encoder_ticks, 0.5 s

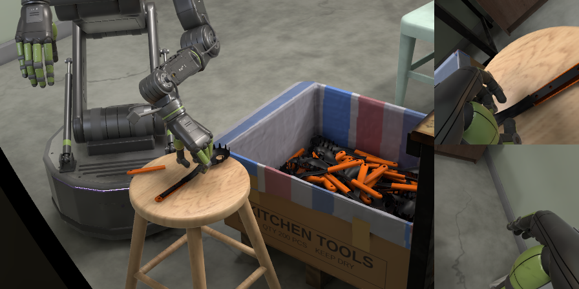R joints 107 26 -102 98 -112 73 -102, 545 -58 769, 0 -1 -100, 100 0 0, 96, tips 15 -12 123, 21 106 124, 4 106 125, -13 107 122, -28 104 102. L joints 26 12 -29 79 -14 -86 69, 542 228 464, -2 3 -100, -70 -71 -1, 13, tips 17 -27 107, 18 -67 108, 6 -44 74, -10 -40 66, -22 -39 59. Torso joints 155. Camera 1905 240 1379, -85 3 -53, 8 99 -7
3262,2342,886,3168,774,2880,885,96,15,-12,123,21,106,124,4,106,125,-13,107,122,-28,104,102,2345,2187,1718,2951,1894,1073,2837,13,17,-27,107,18,-67,108,6,-44,74,-10,-40,66,-22,-39,59,155

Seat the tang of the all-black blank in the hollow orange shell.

3262,2342,885,3169,773,2880,886,96,15,-12,123,21,106,124,4,106,125,-13,107,122,-28,104,102,2420,2146,1675,2839,1910,1105,2870,4,18,-32,107,19,-57,108,6,-44,74,-10,-40,66,-21,-39,59,156
